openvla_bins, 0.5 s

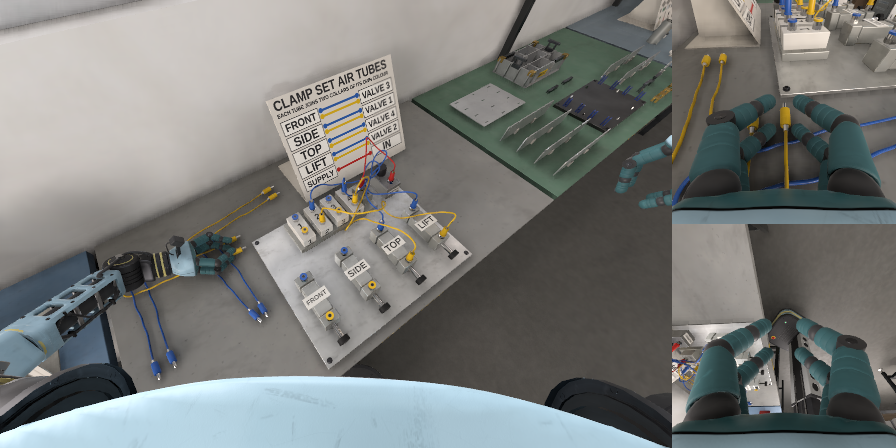R 555 -60 476, -12 60 79, 54 71 -45, 25, tips 19 -20 131, 19 21 131, -19 20 131, -19 -21 131. L -289 70 700, 82 -18 54, 47 75 -47, 17, tips 19 17 131, 19 -16 131, -19 -17 131, -19 17 131. Base. Head 2 57. Camera 656, 0 -54 -84

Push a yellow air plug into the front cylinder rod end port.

128 128 128 128 128 128 56 128 128 128 128 128 128 128 128 128 128 128 128 127 118 112 128 128 128 42 128 128 128 128 128 128 128 130 128 128 127 128 128 128 128 128 128
